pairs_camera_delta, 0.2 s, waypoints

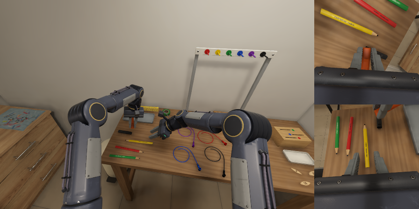R -31 172 776, -73 46 50, 14 -62 77, 32. L -149 128 815, -16 87 46, -97 -4 -25, 18. Camera 709, 0 -78 -63

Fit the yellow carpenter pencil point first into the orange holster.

R: position x=+0 y=+0 z=+0 rotation rx=+0.0 ry=+0.0 rz=+0.1 | L: position x=-16 y=-4 z=-4 rotation rx=-0.1 ry=+9.0 rz=+11.1 grip=-18
